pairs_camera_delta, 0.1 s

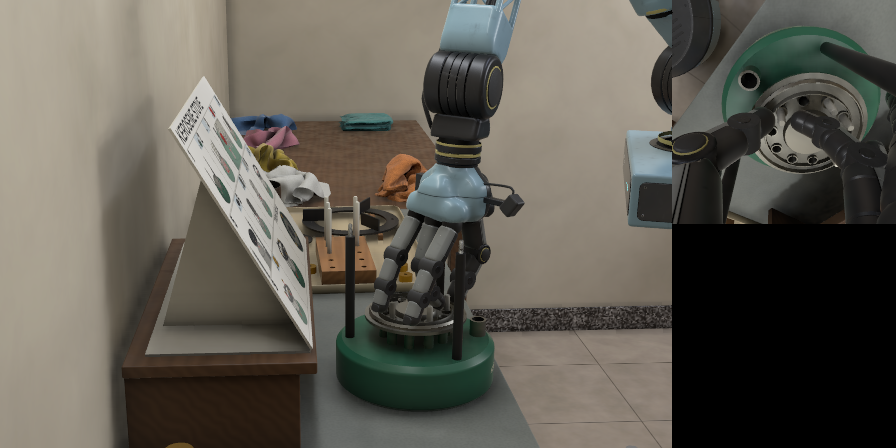R 149 91 1248, -5 97 25, -74 13 -66, 14, tips 0 -21 175, 30 99 175, 0 16 178, -30 95 176. Base. Camera 1369, 0 -96 -29

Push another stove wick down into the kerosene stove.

position x=+0 y=-21 z=-6 grip=+2 thumb thumb_x=+0 thumb_y=-2 thumb_z=+1 index index_x=+0 index_y=+0 index_z=+0 middle middle_x=+0 middle_y=+0 middle_z=+0 ring ring_x=+0 ring_y=+0 ring_z=+0 | base forward=+0 left=+0 turn_left=+0.0
